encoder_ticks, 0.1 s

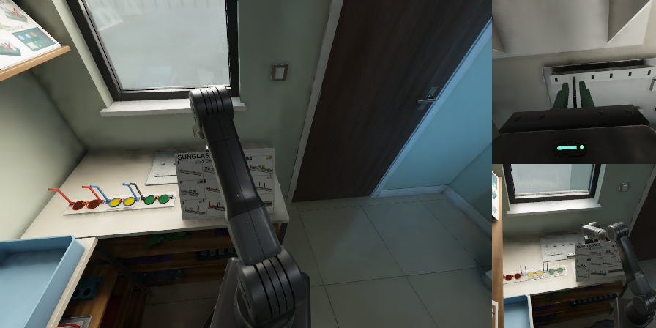R joints -35 65 57 1 61 -164, 618 312 83, -5 -2 -100, -31 95 0, 20. Torso joints 493. Base. Head 12 42. Camera -86 20 781, 72 16 -67, 21 -98 0
1653,2786,2698,2060,2741,186,20,493,0,0,2048,2187,2529

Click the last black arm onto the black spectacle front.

1652,2786,2697,2060,2744,187,0,493,0,0,2048,2187,2529
